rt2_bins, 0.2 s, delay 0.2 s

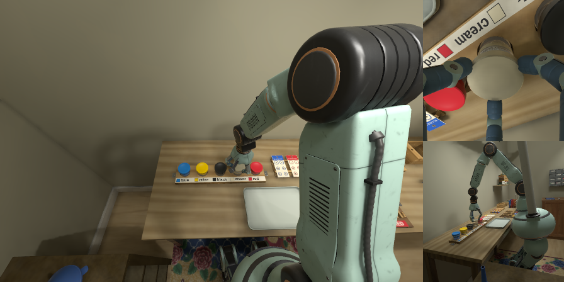R 395 27 83, 6 -5 -100, 94 35 4, 51, tips 0 -32 145, 31 18 146, -29 18 146. Base. Camera 48 201 734, 61 -7 -79, -12 -99 0

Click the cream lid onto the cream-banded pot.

0 129 128 125 129 128 128 190 128 128 128 128 128 128 128 128 128 128 128 128
